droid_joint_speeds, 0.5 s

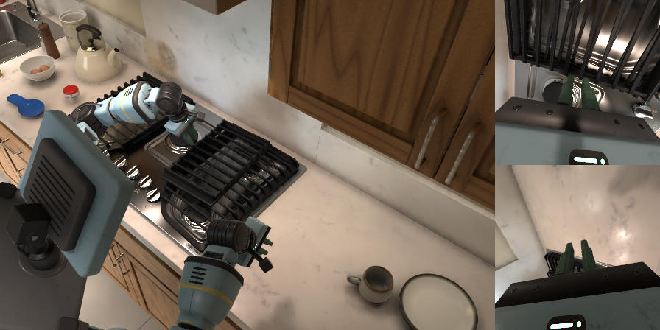R joints 133 8 -83 74 -98 71 112, 628 76 1086, 46 36 -81, -53 -62 -58, 15. L joints 128 91 -75 106 86 -100 152, 424 562 1033, 25 12 -96, -62 -74 -25, 16. Torso joints 370. Camera 536 -548 2045, 5 69 -72, 100 -7 0

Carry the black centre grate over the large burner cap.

[0.00, 0.00, 0.00, 0.00, 0.00, 0.00, 0.00, 0.86, -0.06, 0.07, -0.01, 0.48, -0.42, 0.21, 0.33, 0.85, 0.000]
